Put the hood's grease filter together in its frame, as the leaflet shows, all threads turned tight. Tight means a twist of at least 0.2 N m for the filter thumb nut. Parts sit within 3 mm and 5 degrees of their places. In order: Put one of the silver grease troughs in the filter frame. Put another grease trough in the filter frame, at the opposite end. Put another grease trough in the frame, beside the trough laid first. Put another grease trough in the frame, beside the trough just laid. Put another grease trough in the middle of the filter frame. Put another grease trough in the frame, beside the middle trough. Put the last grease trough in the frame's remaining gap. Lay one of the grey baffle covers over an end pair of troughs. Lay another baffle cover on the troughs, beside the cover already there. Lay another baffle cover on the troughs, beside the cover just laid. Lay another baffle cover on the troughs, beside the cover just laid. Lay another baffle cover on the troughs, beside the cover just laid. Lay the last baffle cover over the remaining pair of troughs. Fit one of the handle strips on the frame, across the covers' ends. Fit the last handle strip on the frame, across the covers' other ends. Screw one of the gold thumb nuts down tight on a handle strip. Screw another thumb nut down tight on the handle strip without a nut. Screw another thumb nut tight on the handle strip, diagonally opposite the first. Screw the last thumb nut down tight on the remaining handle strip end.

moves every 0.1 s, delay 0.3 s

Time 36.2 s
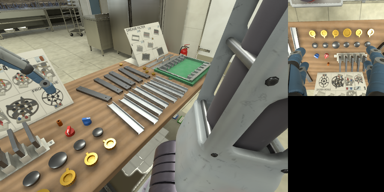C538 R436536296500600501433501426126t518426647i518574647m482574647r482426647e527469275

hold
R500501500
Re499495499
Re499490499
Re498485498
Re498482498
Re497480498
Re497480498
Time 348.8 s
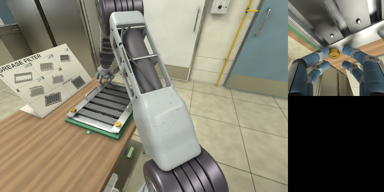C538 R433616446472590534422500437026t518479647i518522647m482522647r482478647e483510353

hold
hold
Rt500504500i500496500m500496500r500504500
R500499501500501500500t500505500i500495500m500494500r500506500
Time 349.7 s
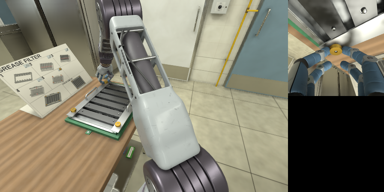C538 R431616449473590534422500438023t518481647i518520647m482517647r482483647e482512354

R500500500500504500500t500533480i500455469m500469477r500531477
R501499500500514500500t501533481i500454469m500468478r500531478
R501499501500525500500t501534480i500452467m500467476r500533476
R502499501500531500500
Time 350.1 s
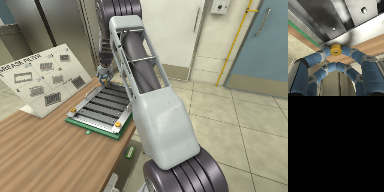C538 R431616449473590534421500439018t518483646i518518646m482505641r482495641e482512354

R502500500500533500500
R502500500500535500500t500533481i500453468m500468477r500532477
R502500500500535500500
R501499500500525499500i500454469r500532478
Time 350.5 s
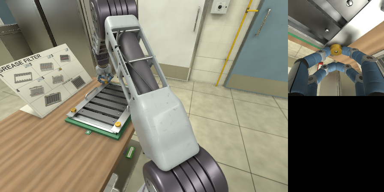C538 R433616450486590541405500468018t518484646i518518646m482504641r482495641e479512353

hold
Rt501532481i500455470m500469478r500531478
R500500497500501500500t501532482i500456472m500470479r500531479
Rr500530479
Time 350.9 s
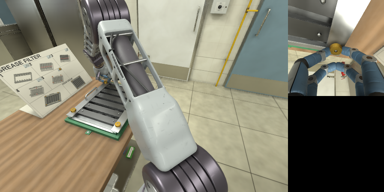C538 R434616451503590544400500507017t517484646i518517646m482504641r482495641e474514352

hold
R500500497499506500500t502531483m500471480r500530480
R501500497499519500500i499457473r500529480
R501500497499531500500
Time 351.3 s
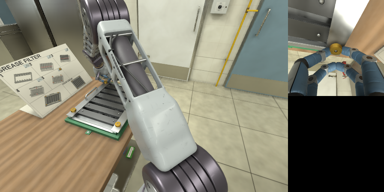C538 R434616451503589545400500508018t517483646i518517646m482504641r482495642e473514352

R501500498499537500500
R502500498499538500500
R502500498499538499500t501531483i499458474m500472481r500528481
R501500498500533499500
